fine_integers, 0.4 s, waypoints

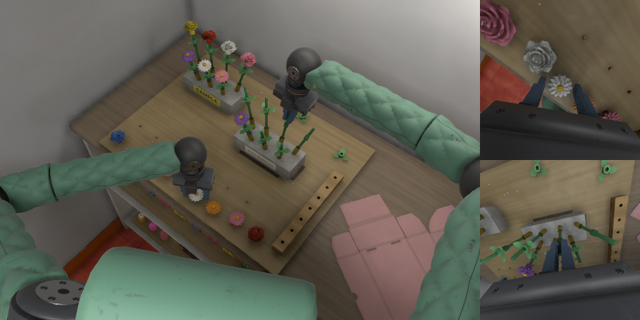R 848 65 1000, -1 10 -100, -37 -93 -9, 7. L 615 272 837, 0 0 -100, 16 -99 0, 54. Base. Camera 6 -60 2017, 54 17 -83, 31 -95 0
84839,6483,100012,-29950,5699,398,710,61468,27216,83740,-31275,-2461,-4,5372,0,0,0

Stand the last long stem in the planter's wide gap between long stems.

84818,6498,99918,-30045,5596,570,2710,61360,27242,83791,-31273,-2457,-17,3772,2,-1,-5
